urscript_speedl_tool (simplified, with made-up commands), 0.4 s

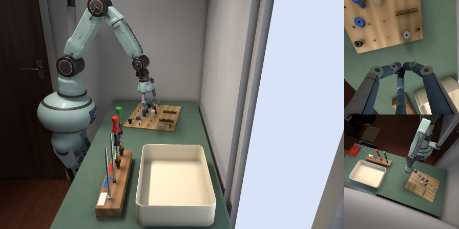R -114 594 1449, 17 98 4, 64 -8 -77, 18, tips 0 -10 147, 10 6 146, -26 13 147. Base. Camera 776, 1 41 91, 100 -3 0

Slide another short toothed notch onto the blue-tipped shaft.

speedl(in_tool([-0.125, 0.123, -0.166, -0.25, 0.36, -0.30]), a=5)
rq_move(250)
set_thumb([0.000, 0.000, 0.000])
set_index([0.000, 0.000, 0.000])
set_middle([0.000, 0.000, 0.000])
set_base([0.000, 0.000, 0.000])
